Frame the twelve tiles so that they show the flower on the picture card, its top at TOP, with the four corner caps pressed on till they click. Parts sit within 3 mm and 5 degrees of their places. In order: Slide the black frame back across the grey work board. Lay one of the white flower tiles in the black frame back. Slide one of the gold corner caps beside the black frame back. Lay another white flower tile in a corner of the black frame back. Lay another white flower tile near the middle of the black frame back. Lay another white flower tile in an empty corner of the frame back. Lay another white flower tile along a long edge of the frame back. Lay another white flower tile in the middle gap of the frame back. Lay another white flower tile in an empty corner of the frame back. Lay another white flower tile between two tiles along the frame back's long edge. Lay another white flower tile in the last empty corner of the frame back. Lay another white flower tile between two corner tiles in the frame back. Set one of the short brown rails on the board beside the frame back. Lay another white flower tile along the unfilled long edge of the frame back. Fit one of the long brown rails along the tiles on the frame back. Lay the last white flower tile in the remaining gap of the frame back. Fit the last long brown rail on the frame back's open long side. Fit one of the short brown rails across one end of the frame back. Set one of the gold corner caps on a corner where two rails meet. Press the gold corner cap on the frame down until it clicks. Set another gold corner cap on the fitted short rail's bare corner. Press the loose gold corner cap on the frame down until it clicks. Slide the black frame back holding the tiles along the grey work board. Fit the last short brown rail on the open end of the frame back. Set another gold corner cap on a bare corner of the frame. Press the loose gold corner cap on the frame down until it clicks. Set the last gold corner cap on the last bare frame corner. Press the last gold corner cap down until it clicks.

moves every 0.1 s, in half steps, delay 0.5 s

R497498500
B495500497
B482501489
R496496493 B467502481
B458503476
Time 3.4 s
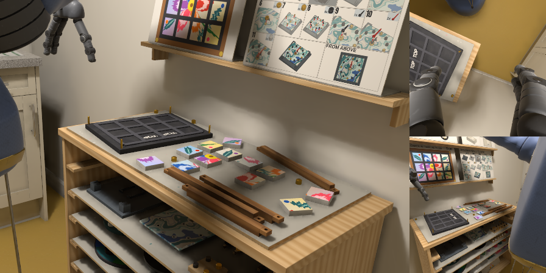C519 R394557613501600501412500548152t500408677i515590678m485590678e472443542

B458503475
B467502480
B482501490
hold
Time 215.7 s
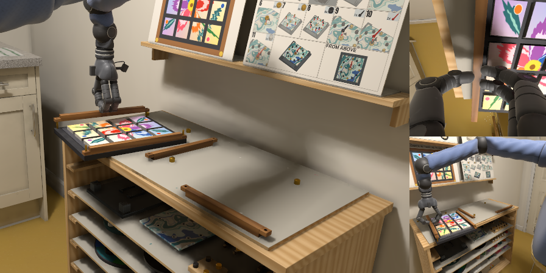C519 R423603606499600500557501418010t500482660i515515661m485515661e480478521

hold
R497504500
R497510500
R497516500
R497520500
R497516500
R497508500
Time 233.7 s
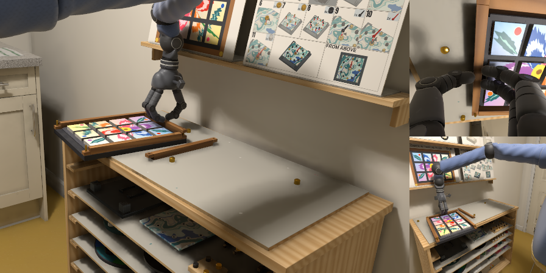C519 R474607604495600498418495443011t500483658i515516660m485516661e501486505

R499504499
Rm500491495
hold
hold
R497500500
R496496502
R496494504
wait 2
R496496504
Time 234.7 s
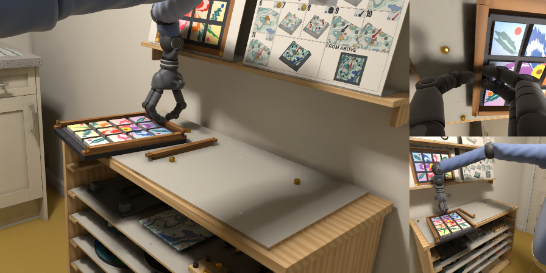C519 R474608604495600498418495443011t500483658i515516660m485516660e501486505

R496498504
R496502504
R496504504
R496506502
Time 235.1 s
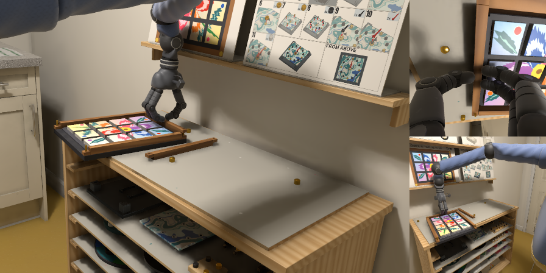C519 R474607604495600498418495443011t500483658i515516660m485516660e501486505

hold
R497504500
R497500500
hold
hold
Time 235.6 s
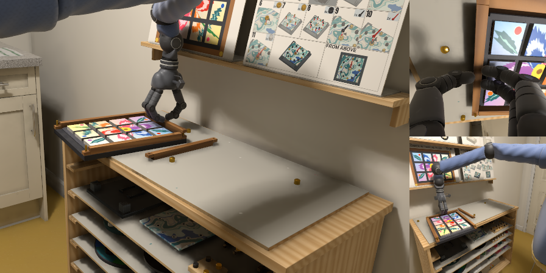C519 R474608604495600498418495443011t500483658i515516660m485516660e501487505

Rt500506497i500494497m500493496
Rt500502499i500498499m500498499
Rt500499500i500501500m500501500
Rt500498500i500502500m500502500
Rt500496500i500504500m500504500
Rt500495500i500505500m500505500
hold
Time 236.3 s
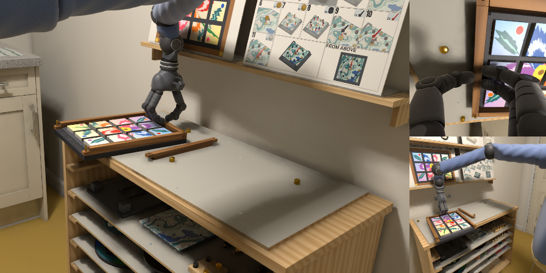C519 R473609604495600498418495443011t500483659i515516660m485516660e502487505

Rm500502500
hold
hold
R497494500
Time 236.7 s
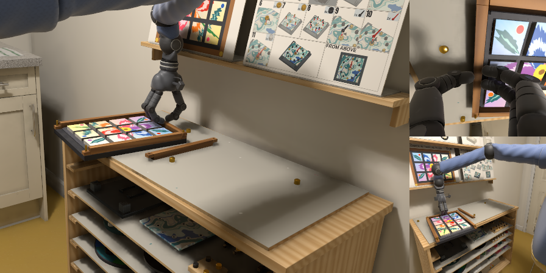C519 R473609604495600498418495443016t500480659i515518660m485518660e501487505

R495478506501506499500
R491462516503516497500t500501500i500499500m500499500e488486510
R480470530506532497500e485494513
R469488542508546497500e482518522
R460500551508556497500
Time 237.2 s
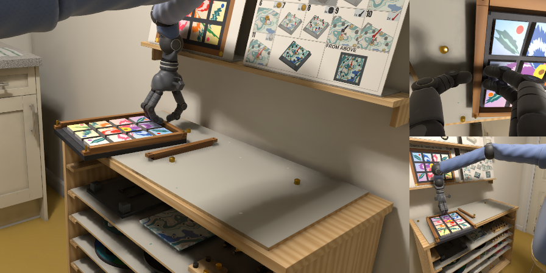C519 R473609604495600498418495443021t500477658i515521660m485521660e501487505

R461502556511562497500
R459506558514564500500
R458504556516564501500
R459504555514564502500
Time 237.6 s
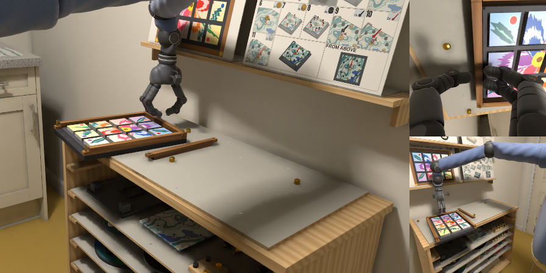C519 R471604609497600502409498459020t500478658i515521660m485520660e499486507

R458502556516562504500e472532526
R458504556517562505500e471534528
R462502558517560508500e471538528
R478502559514552508500
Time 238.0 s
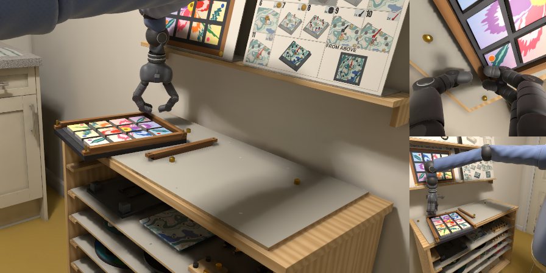C519 R463605622501599511400500505020t500478658i515520660m485520660e494494513

R493506557513542507500
R508514546509524503500
R521518533
R515512519
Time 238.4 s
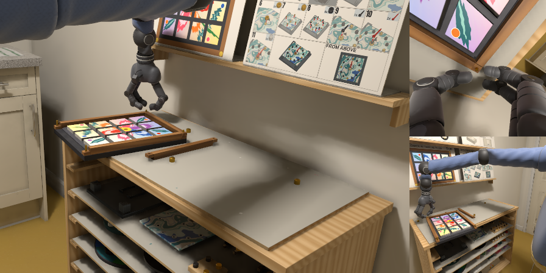C519 R454606635505598521414493551020t500478658i515520660m485520660e488500519

R506504505
hold
hold
hold
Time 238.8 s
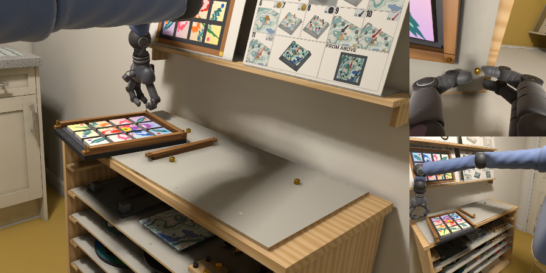C519 R454609647507596526430486570020t500478658i515520660m485520660e482506524

hold
hold
R499508504
R499518507
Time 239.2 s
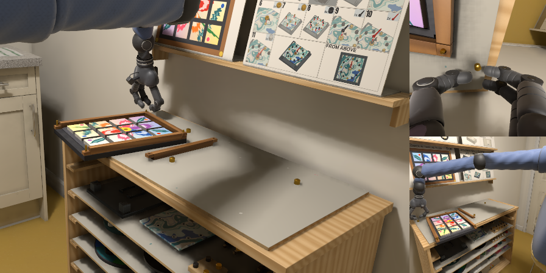C519 R456610648507596527430486570020t500478658i515520660m485520660e482506524

R499524507
R499520507
R499514504501502501500
R496508502
R497504500
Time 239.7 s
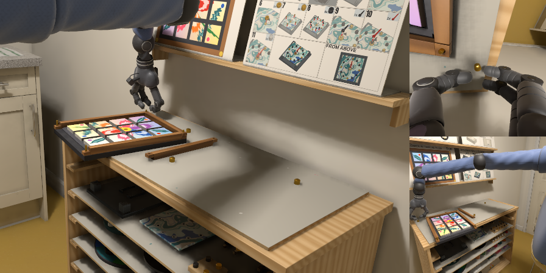C519 R456612649507596527430486570020t500478658i515520660m485520660e481508525

hold
Rt500504501i500495500m500495500
hold
Ri500495500m500495500
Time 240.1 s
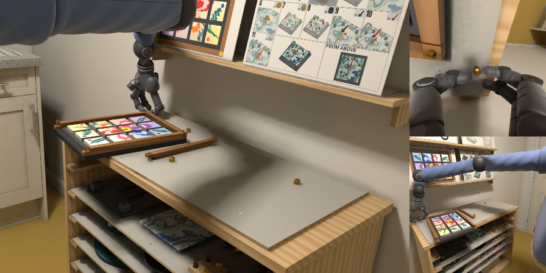C519 R456616651506596527431485570020t500478658i515520660m485520660e480511525

Rt500503500i500495500m500495500
Rt500503500i500495500m500495500
Rt500499500i500499500m500495500
Rm500495500
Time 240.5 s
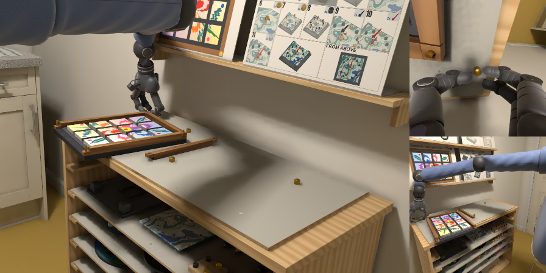C519 R456616651506596527431485570014t500481658i515517660m485517660e480511525

Rm500495500
Rt500502499i500498499m500500499
Rt500504499i500497499m500500499
hold
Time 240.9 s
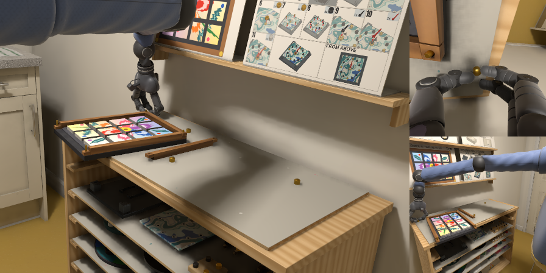C519 R456616651506596527431485570008t500483659i515514661m485512660e479511525

Rt500504499i500496499m500499499
hold
Ri500495499
hold
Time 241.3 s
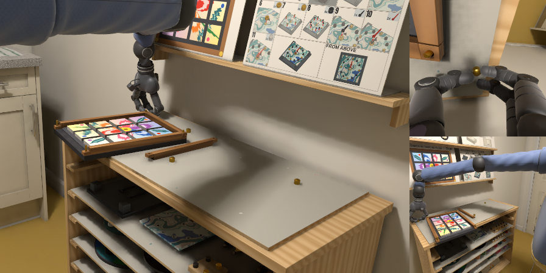C519 R456616651506596527431485570007t500482658i515514660m485509659e479511525

hold
R497472483
R498446465
R501434443e550456462
R504442426
R504456432
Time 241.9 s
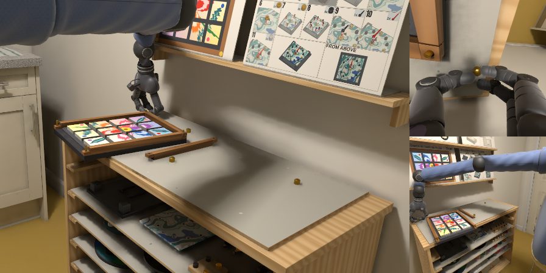C519 R456616651506596527431485570005t500483658i515514660m485508659e480511525

R503472453
R501486473
R500492486
R498494493
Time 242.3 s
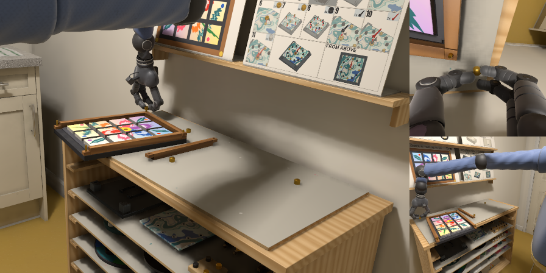C519 R456606641507596528431484570005t500483659i515514661m485508659e491502517

hold
hold
hold
hold
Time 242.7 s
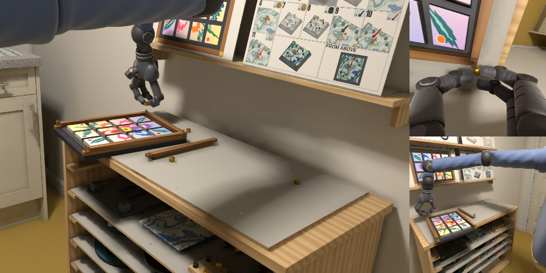C519 R457601632507596528430484570005t500483659i515514661m485508659e496500512

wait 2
R497502497
R497508497
R499512499
R497512500
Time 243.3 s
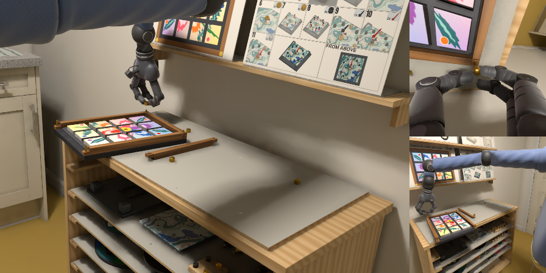C519 R457601632506596527431485570005t500483659i515514661m485508659e496500512

R497508500
R499506499
R499504499e497502506
R499506499
R497506500
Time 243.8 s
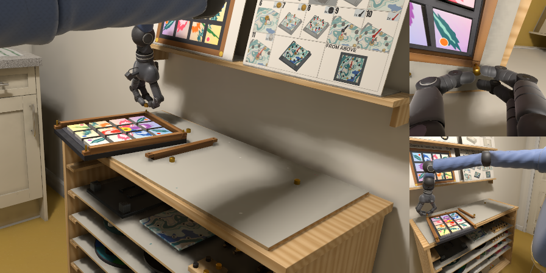C519 R457603632506596527431485570005t500483659i515514661m485508659e496502512

R496510499
hold
hold
hold
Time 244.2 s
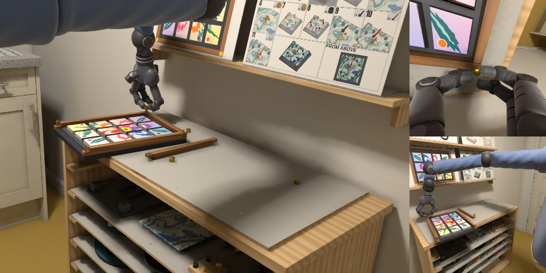C519 R457605632506596527431485570005t500483659i515514661m485508659e496501512

hold
hold
hold
hold
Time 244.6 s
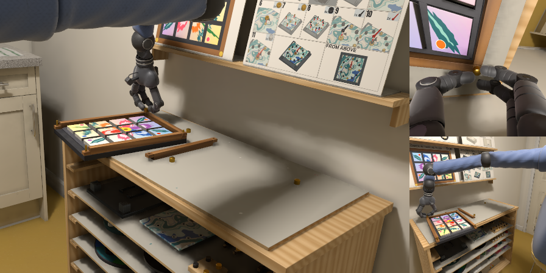C519 R457607632506596527431485570005t500483659i515514661m485508659e496503512

Rt500502499i500498499
Rt500499500i500499500
Rt500498500i500502500m500502500
Rt500497500i500503500m500503500
Rt500496500i500504500m500505500
Rt500496500i500505500m500509501
Rt500498500i500504499m500508501
Ri500502499m500506501
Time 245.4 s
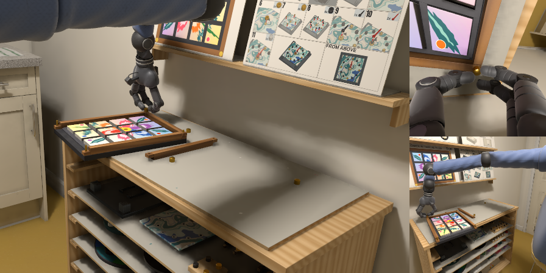C519 R457607632506596527431485570007t500482659i515514661m485508659e496503512

Rt500501500
hold
Rm500501500
hold
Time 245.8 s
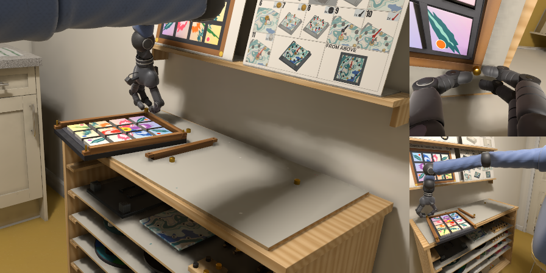C519 R457606632506596527431485570017t500478659i515519661m485516659e496503512

R496488499499500499500
R496472499494500500500
R492472500483500503500t500501499i500499499m500499500e461470529
R486490500469498507500t500503499i500497499m500498500e420456559
R483498503466500507500t500501500i500499500m500499500e401462569
R487498502473500505500t500502499i500498499m500499499e411472559
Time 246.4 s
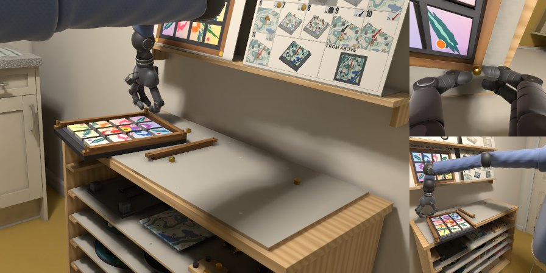C519 R457606632506596527431485570018t500479659i515520660m485519660e496502513

R493498499483500503500t500499500i500501500m500501500e433480541
R497498497492500500500t500501500i500499500m500499500
Rt500502499i500498499m500498499
Rm500497499e486500509
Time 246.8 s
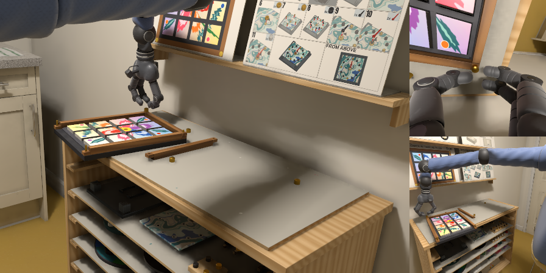C519 R455603631503599512430494571016t500480658i515518659m485518660e483494522

Rt500500501i500500501m500500501
R496496499500500500500
hold
R497500500
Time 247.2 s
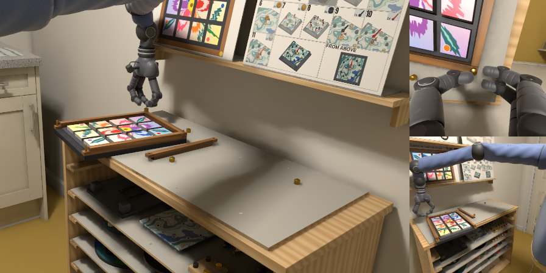C519 R454603631501600500431500572015t500481658i515518659m485518659e475490527

R496504502499502501500
R494510503
R496516502
R497520497
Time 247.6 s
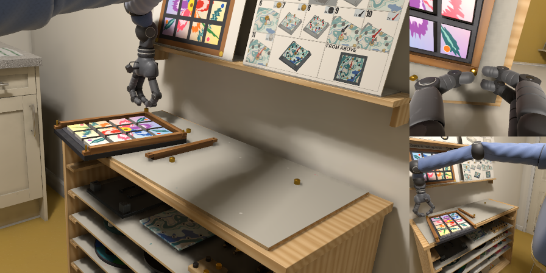C519 R454603631501600500431500572013t500482658i515517660m485517660e474489527

R497528497
R499532499t500498503
R497534500
R496534502t500497506
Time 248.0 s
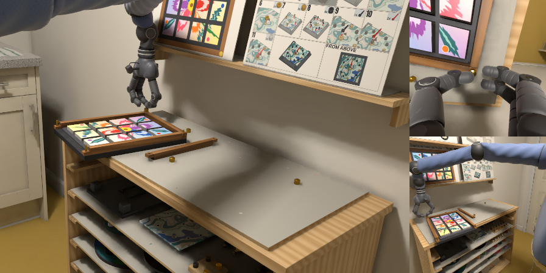C519 R454605632500600500431500573013t500482658i515518660m485517660e473491528

R494532503t500495509
hold
Rt500494511
Rt500494512
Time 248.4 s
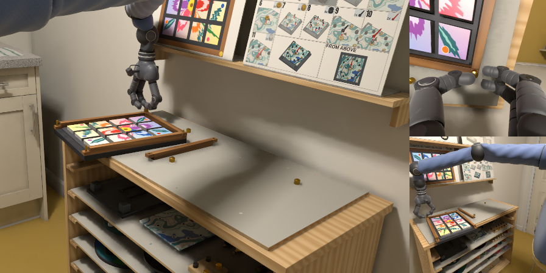C519 R455607631500600500432501573010t500485652i515518660m485517660e473493528

Rt500493514
hold
R493522504t500491515
R490508507t500490516
R490496507t500490516
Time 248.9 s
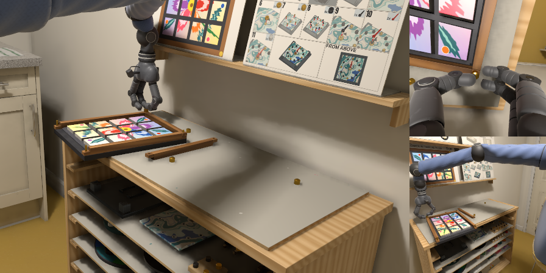C519 R455607631500600500432501573010t500485650i515518660m485517660e473493528

R492488503t500489514
R500480497501500501500t500490511e507482493
R511470488503504500500t500490508e514462485
R532472472506510497500t500490503i500503500m500503500e536460471
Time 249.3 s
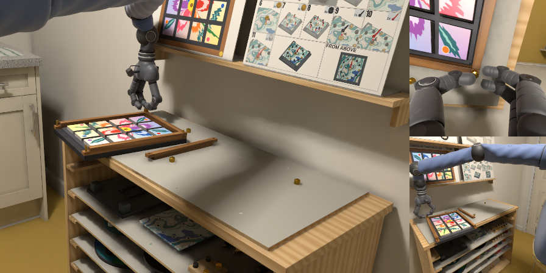C519 R454606631500600499432501573012t500483656i515518660m485517660e472492528

R557488457508516494500t500502493
R575506447511522494500t500506490
R582518443514526494500t500507491
R586522441514526494500e587514431
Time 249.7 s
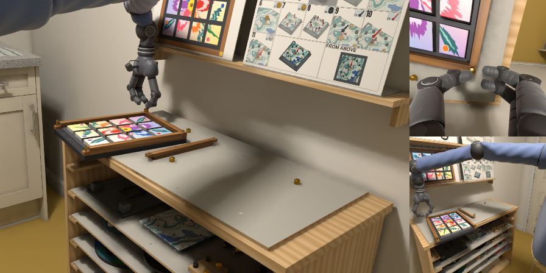C519 R455601631500600500432500574022t500473669i515518660m485517660e474486527

R585522442513526493500e577510430
R580518444513524493500e570514432
R571518448513522495500t500500499e563520436
R558516459511518497500e548518449
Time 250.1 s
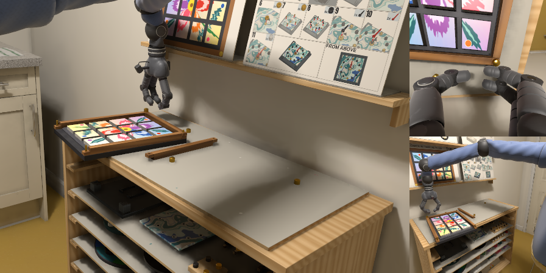C519 R471602621506600508445497583021t500477661i515520660m485520660e492484513

R540512472507512498500
R522508485503506497500
R508502494501502499500
hold
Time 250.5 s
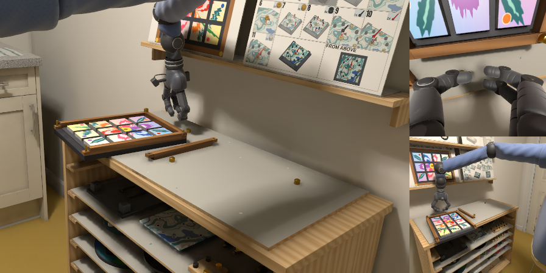C519 R489607609513598516461490592020t500478659i515520660m485520660e508486497

hold
hold
hold
hold
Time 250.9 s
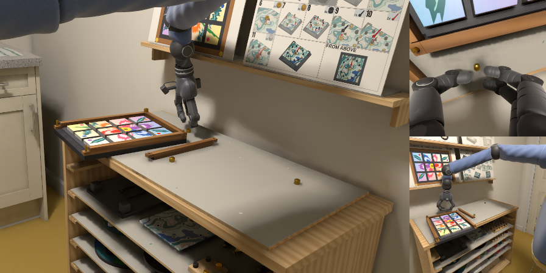C519 R496609605515597519466487593020t500478658i515520660m485520660e513487492

hold
R502512504
R504526507500502497500
R504528507
R500522506
R500514503
R499508501
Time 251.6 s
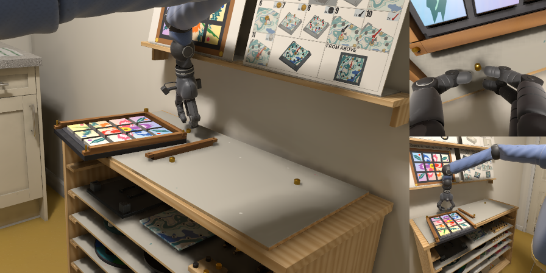C519 R496609605515597519466487593020t500478658i515520660m485520660e513488492

hold
R497500500
Rt500504501i500496500m500496500
Ri500495500m500495500
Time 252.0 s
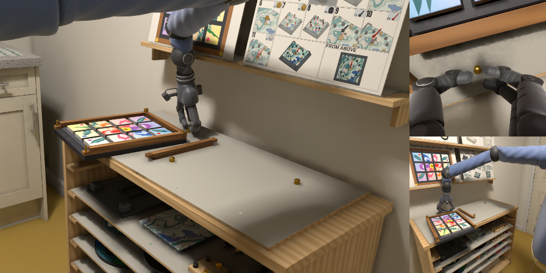C519 R497616607516597519467487594020t500478658i515520660m485520660e512492494

Rt500504501i500495500m500495500
Rt500504500i500495500m500495500
Ri500495500m500495500
Rt500504500i500495500m500495500
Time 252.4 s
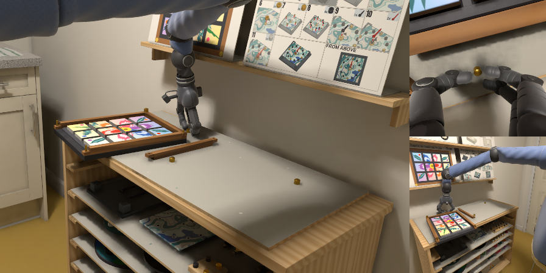C519 R498616607516597519467487594019t500478658i515520660m485520660e512492494

Rt500498500i500500499m500495500
Rm500495500
Rt500501499i500498499m500499499
Rt500504499i500496499m500499498
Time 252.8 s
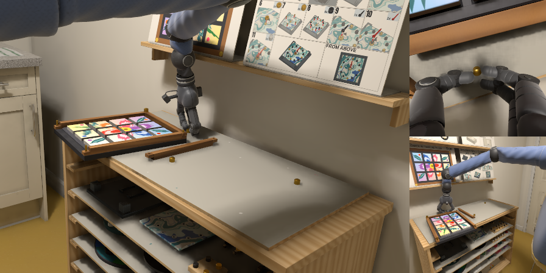C519 R497616607516597519467487594009t500483659i515515660m485513660e512492494

hold
Ri500495499
hold
hold
